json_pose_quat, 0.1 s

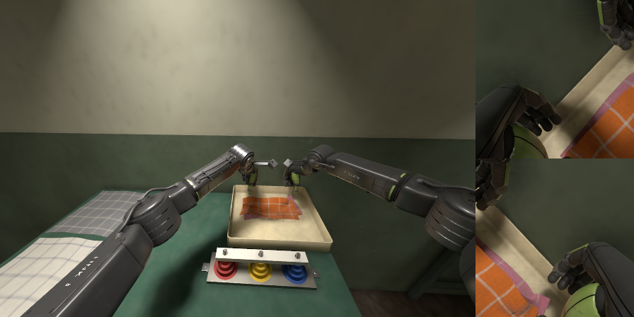R 680 -202 897, 1 1 -100, 97 24 1, 41, tips 15 19 124, 21 75 125, 4 75 125, -12 75 122, -28 77 109. L 681 -36 895, 0 -1 -100, -97 26 -1, 41, tips 15 -19 124, 21 -75 125, 4 -74 125, -12 -75 121, -28 -77 109. Base. Camera 116 2 1307, 90 4 -44, 4 -100 0
{"right": {"position": [0.680, -0.202, 0.897], "rotation": [0.002, -0.617, -0.787, -0.007], "gripper": 0.041, "thumb": [0.015, 0.019, 0.124], "index": [0.021, 0.075, 0.125], "middle": [0.004, 0.075, 0.125], "ring": [-0.012, 0.075, 0.122], "little": [-0.028, 0.077, 0.109]}, "left": {"position": [0.681, -0.036, 0.895], "rotation": [0.003, 0.609, -0.793, 0.006], "gripper": 0.041, "thumb": [0.015, -0.019, 0.124], "index": [0.021, -0.075, 0.125], "middle": [0.004, -0.074, 0.125], "ring": [-0.012, -0.075, 0.121], "little": [-0.028, -0.077, 0.109]}, "base": [0.000, 0.000, 0.000]}

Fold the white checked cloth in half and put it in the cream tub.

{"right": {"position": [0.680, -0.202, 0.901], "index": [0.021, 0.075, 0.126], "middle": [0.004, 0.074, 0.125], "ring": [-0.012, 0.075, 0.121]}, "left": {"position": [0.681, -0.036, 0.899], "rotation": [0.003, 0.609, -0.793, 0.005], "thumb": [0.016, -0.018, 0.124], "ring": [-0.012, -0.074, 0.121], "little": [-0.027, -0.077, 0.109]}}
